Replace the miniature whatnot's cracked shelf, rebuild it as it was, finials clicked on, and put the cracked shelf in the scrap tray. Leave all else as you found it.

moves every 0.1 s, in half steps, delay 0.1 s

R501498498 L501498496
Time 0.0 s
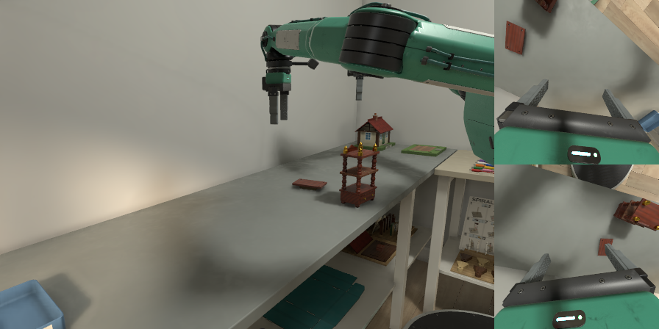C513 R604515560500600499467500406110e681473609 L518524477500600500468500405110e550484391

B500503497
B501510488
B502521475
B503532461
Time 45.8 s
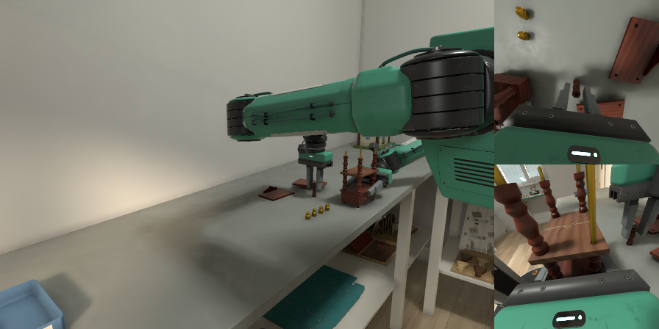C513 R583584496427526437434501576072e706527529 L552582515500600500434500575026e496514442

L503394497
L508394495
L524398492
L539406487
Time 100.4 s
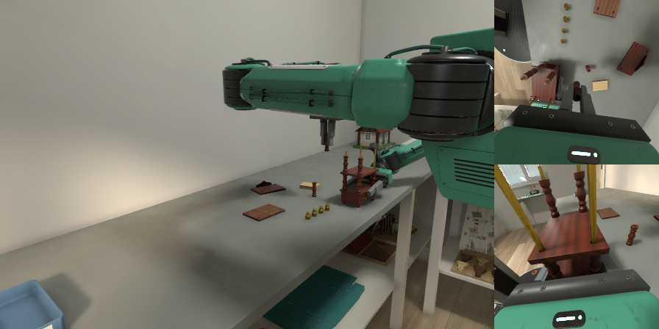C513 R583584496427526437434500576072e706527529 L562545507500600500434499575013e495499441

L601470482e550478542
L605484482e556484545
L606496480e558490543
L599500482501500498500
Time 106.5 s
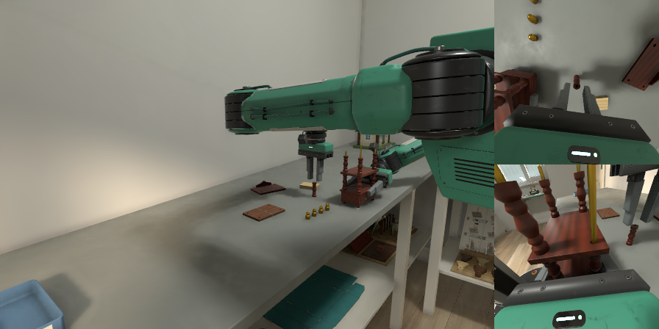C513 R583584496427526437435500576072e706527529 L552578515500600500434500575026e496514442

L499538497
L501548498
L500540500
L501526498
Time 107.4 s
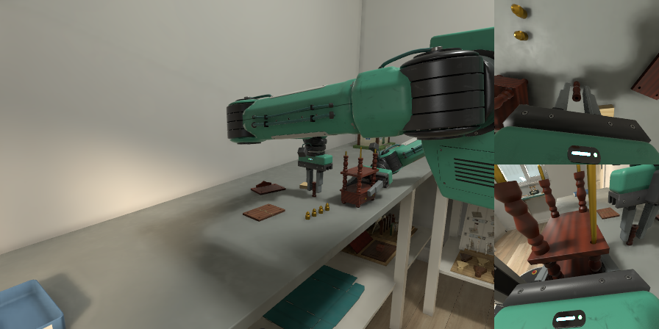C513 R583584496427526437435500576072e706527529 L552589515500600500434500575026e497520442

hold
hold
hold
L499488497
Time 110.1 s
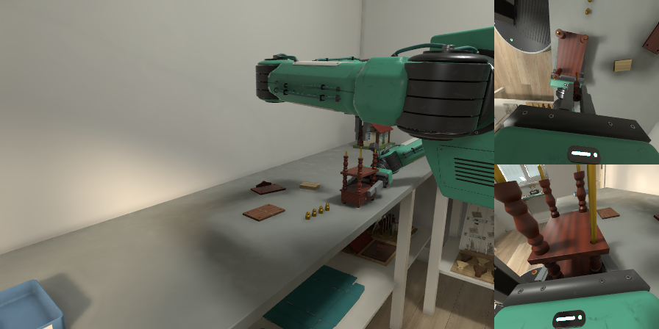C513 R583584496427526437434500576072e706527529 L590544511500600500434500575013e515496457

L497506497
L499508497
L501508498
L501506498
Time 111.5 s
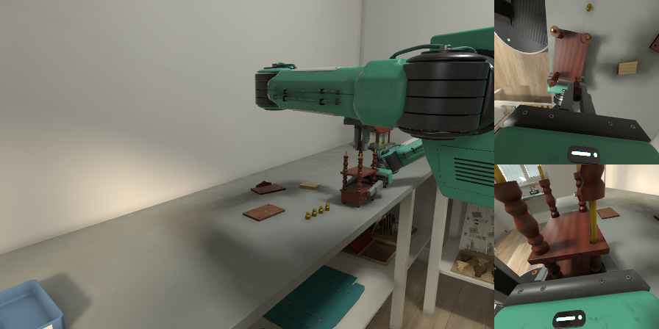C513 R583584496427526437434500576072e706527529 L590556511500600500434500575013e514503457

L499532497
L499520497
hold
hold
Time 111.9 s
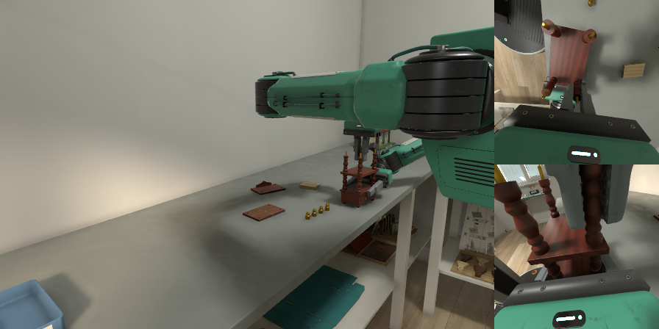C513 R583584496427526437435500576072e706527529 L589562511500600500434500575013e514506457

L501500498500500500513
hold
hold
hold
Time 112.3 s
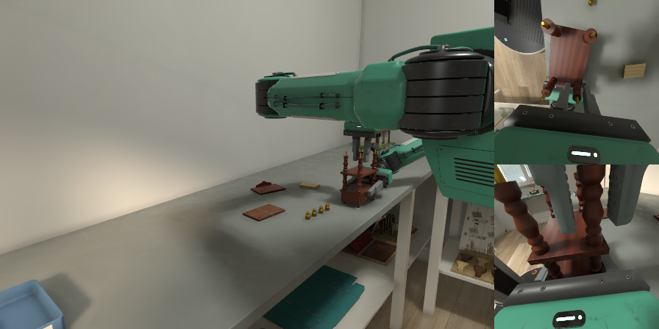C513 R583584496427527437434500576072e706527529 L590562511500600500434500575026e515506457

L499494497
Re498508499 L499472497e498480499
L498448499
L499434497
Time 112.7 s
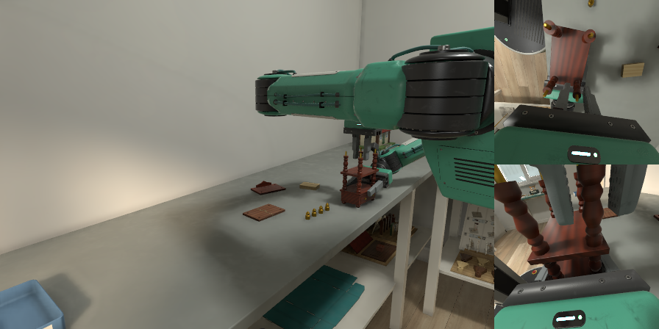C513 R583584496427527437434500576072e706526529 L590559511500600500434500575026e514505457

L494436498
L464448504
L430466510
L408496510
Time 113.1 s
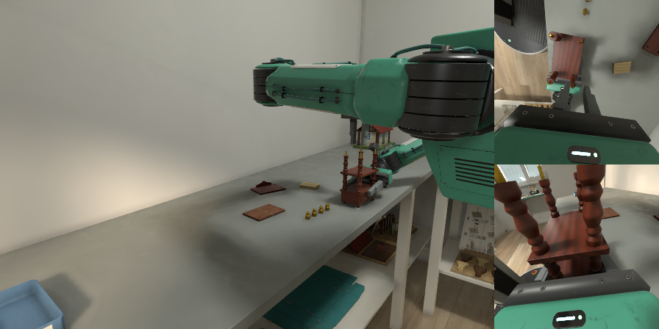C513 R583584496427526437434500576072e706527529 L585547512500600500434500575026e513498456

L401520512e449514464
L403540513e452518463
L405548514
L408552512
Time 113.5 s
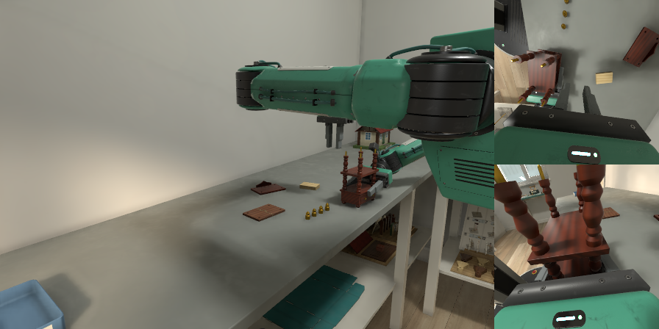C513 R583584496427527437435500576072e706527529 L563553515500600500434500575026e501501446

L408552512
L410552511
L408554512
L410554513
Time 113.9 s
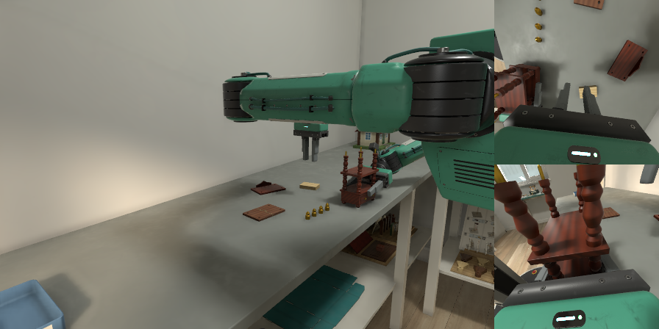C513 R583584496427527437435500576072e706527529 L544565518501600500434500575026e494508440

L408552512e479522475
L410552513e484520479
L414554513
L437558508
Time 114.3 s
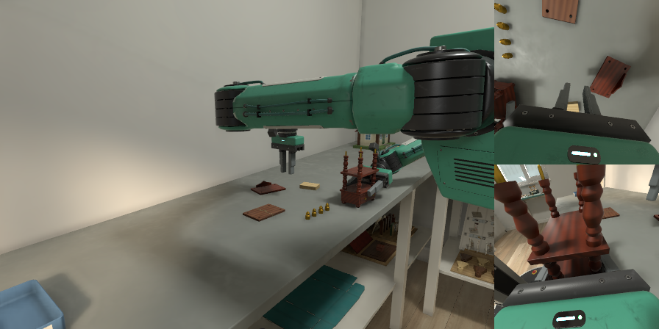C513 R583584496427527437435500576072e706526529 L525576521500600500434500575026e490513435

L463554503
L485536501
L496514500
hold
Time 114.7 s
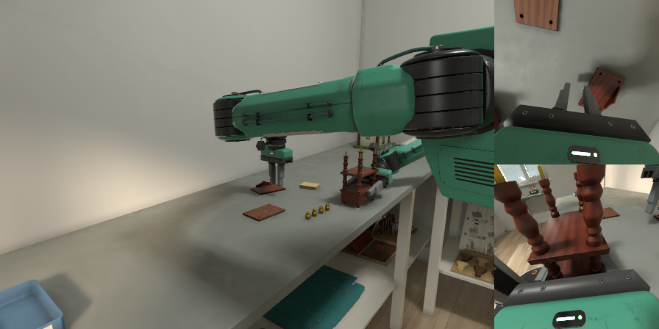C513 R583584496427527437435500576072e706526529 L520584522500600500434500575026e490517435

hold
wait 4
L503498499
hold
L501498498
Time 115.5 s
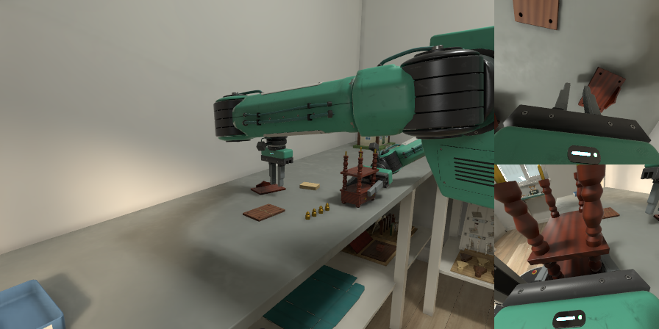C513 R583584496427527437435500576072e706526529 L520584522500600500434500575026e490517435

hold
L498496499500502500540
L494484511500508500540
L488474527502516501540
L478480552502520501530
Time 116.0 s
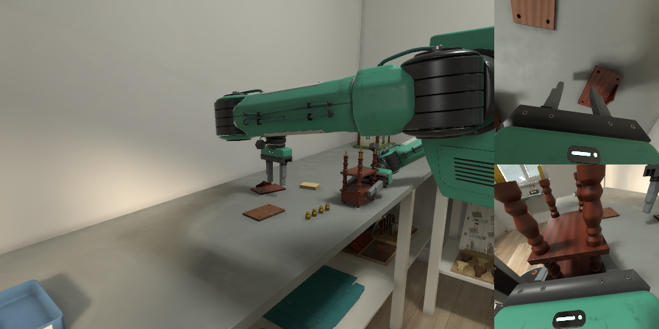C513 R583584496427527437435500576072e706526529 L519582524500600500437500578062e491517435

L473494567500522500500
L476510559500520500500
L483520539499518502500
L489518517
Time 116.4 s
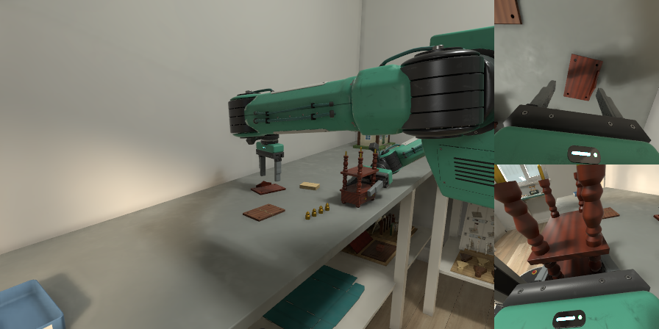C513 R583584496427526437435500576072e706526529 L515582536500600500449500586081e498516443

L496508505502504501500
Le502496505
L499500497
hold
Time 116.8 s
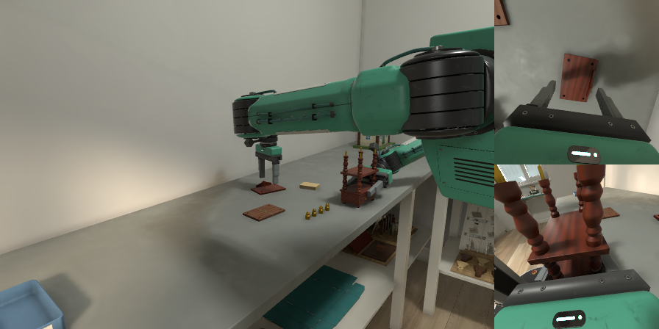C513 R583584496427526437435500576072e706526529 L514584537500600501452499588081e500517446

hold
hold
L501516498
L500534496
L500542496
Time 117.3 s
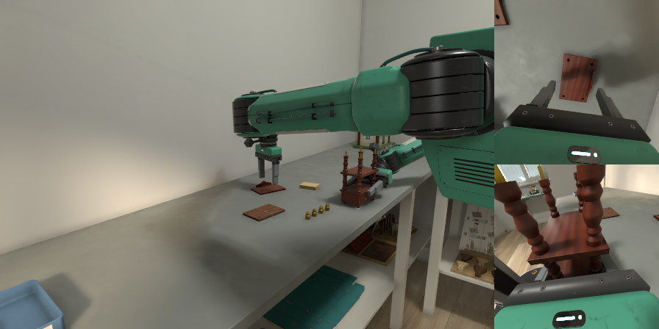C513 R583584496427527437435500576072e706526529 L514585537500600501452499588081e500517446

L499536497
L501524498500500500500
L501512498
hold
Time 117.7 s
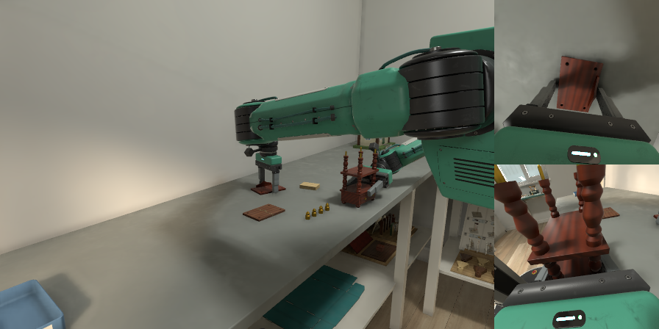C513 R583584496427527437435500576072e706526529 L514593537500600500452500588081e502522446

hold
L499498497500500500460
L499498497500500500460
L501498498500500500460
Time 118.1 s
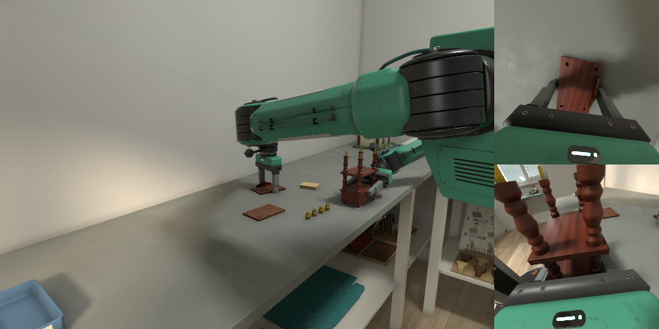C513 R583584496427527437435500576072e706526529 L514593537500600500452500588071e502522446

L501498498500500500490
L501496498500500500490
L499480497500500500490
L501458496
L515430489500498500500
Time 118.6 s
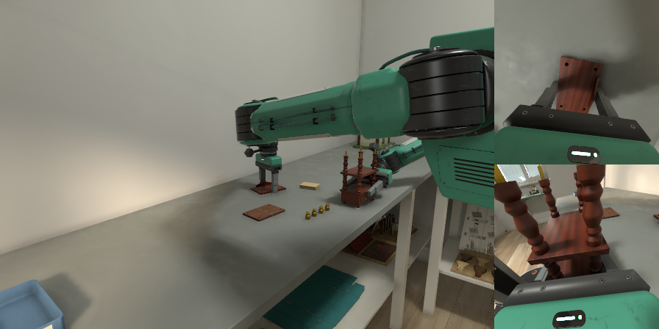C513 R583584496427527437435500576072e706526529 L514592537500600500452500588071e502521446

L533416480500494500500e483456489
L552410470500492500500e481450489
L565416463500492500500
L571420458498494499500
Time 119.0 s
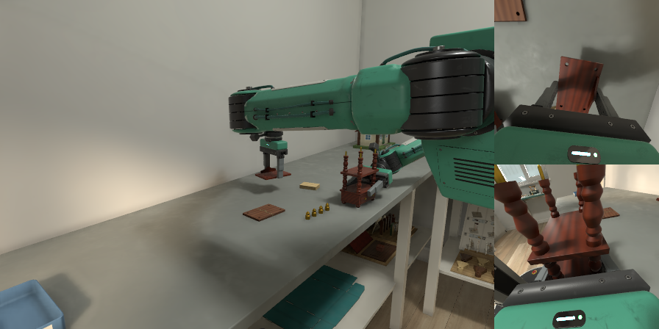C513 R583584496427527437435500576072e706526529 L520576534500600500449499586071e498513444

L576418458499494497500
L576418458499494497500
L576422458500492500500e502458501
L581430456500492500500
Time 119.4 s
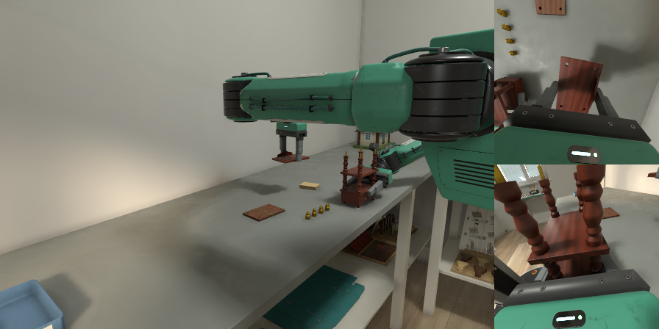C513 R583584496427527437435500576072e706527529 L535560526500600500445500584071e495505441

L587438451498492499500
L592452449499494497500
L594464448500494500500
L600478446500492500500e524486522
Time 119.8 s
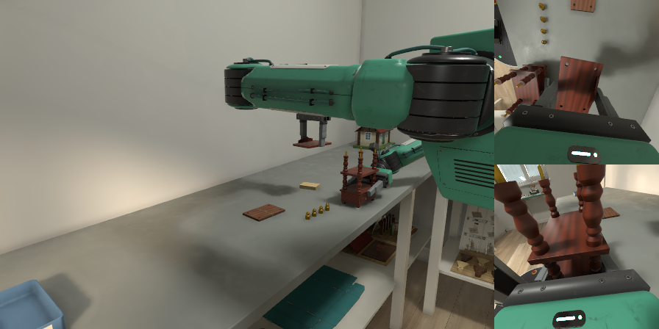C513 R583584496427526437434500576072e706527529 L553547516500600500441500581071e497498442

L602488444498492499500e529488526
L602494444499494497500e531492526
L599500447501494498500
L576514458501494498500
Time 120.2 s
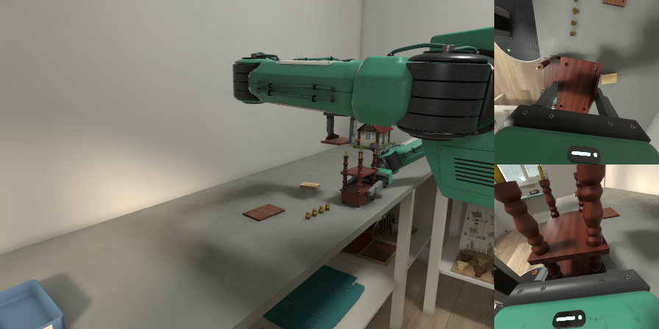C513 R583584496427526437434500576072e706526529 L574544505500600500437500577071e502495447

L549526471
L521524484498498499500
L505510493
L499502497
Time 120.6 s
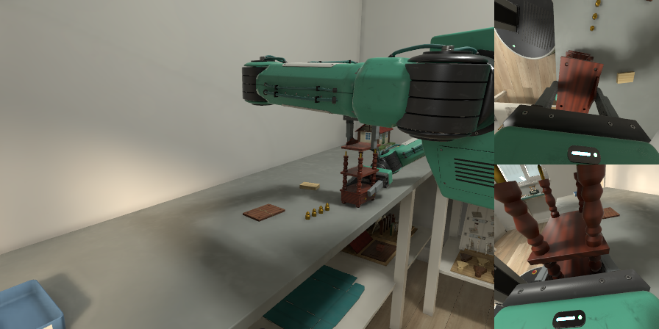C513 R583584496427527437434500576072e706526529 L585548499500600500434500575071e506497451

hold
hold
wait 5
L497500497
L496502499
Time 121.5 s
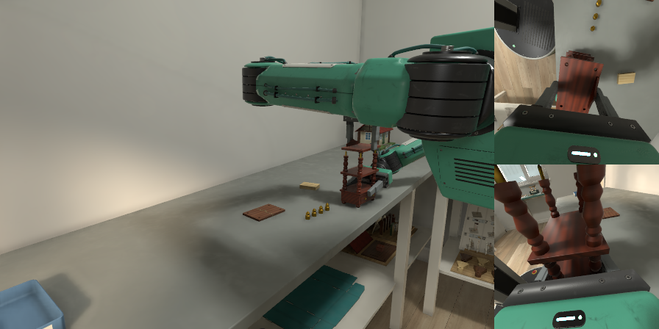C513 R583584496427526437434500576072e706526529 L585549499500600500434500575071e506497451

L498506499
L499508497
L499508497
L499506497
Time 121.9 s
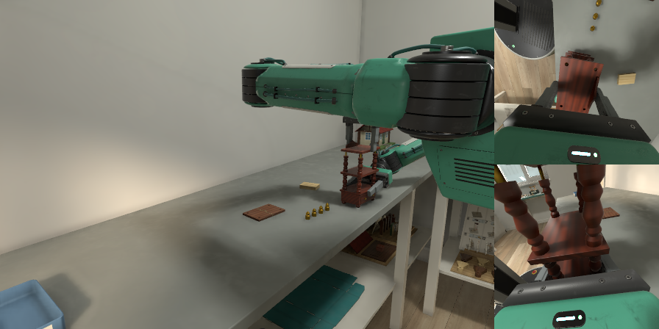C513 R583584496427526437435500576072e706526529 L585550499500600500434500575071e506498451

hold
hold
L499500497
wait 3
L501506498
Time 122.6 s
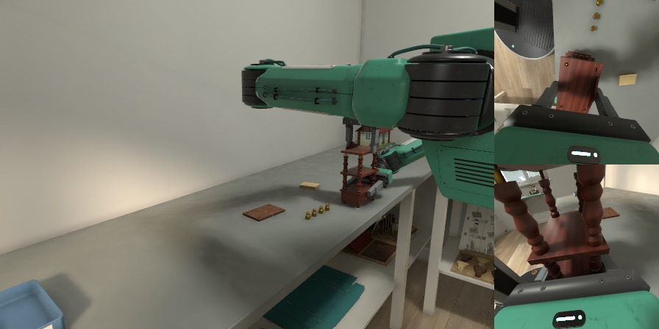C513 R583584496427527437435500576072e706526529 L585551499500600500434500575071e506499451

L501512498
L499512497
L499506497
L499502497
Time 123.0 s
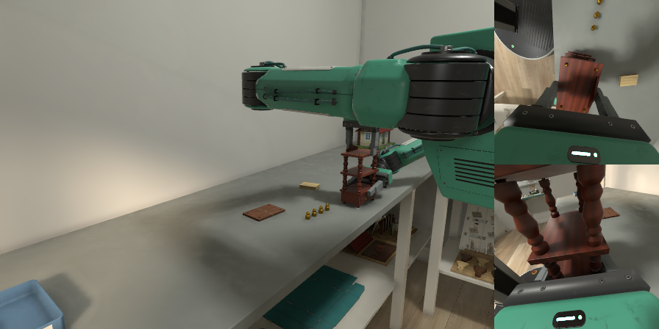C513 R583584496427527437435500576072e706526529 L585553499500600500434500575071e506500451

hold
hold
L501500498500500500511
hold
hold
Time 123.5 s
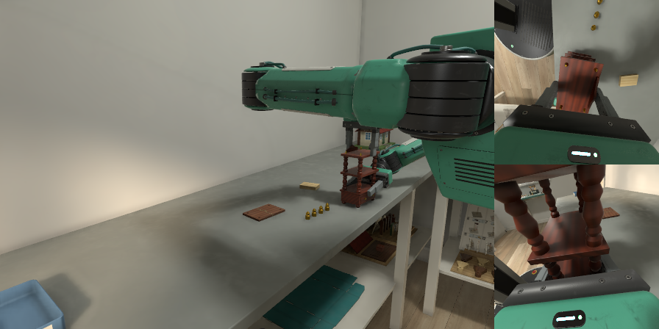C513 R583584496427527437435500576072e706526529 L585554499500600500434500575074e506500451

hold
L499480497
L498448499
L482434487
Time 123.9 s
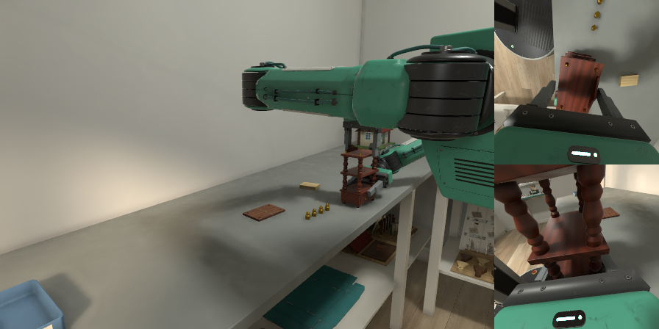C513 R583584496427527437435500576072e706526529 L585553499500600500434500575082e506500451

L449448464e455472460
L420474446e428484435
L408494438
L409514436
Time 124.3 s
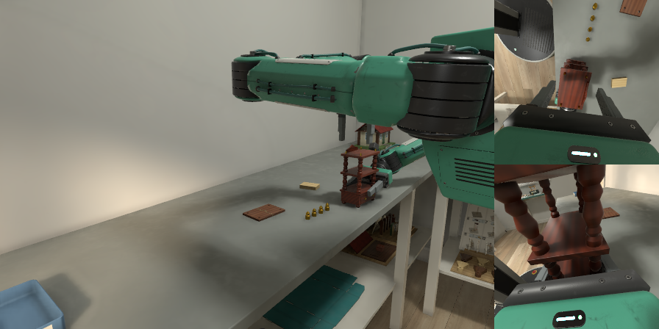C513 R583584496427527437435500576072e706526529 L574543492500600500434500575082e494494439

L410536438
L419558444
L427574449
L436584455
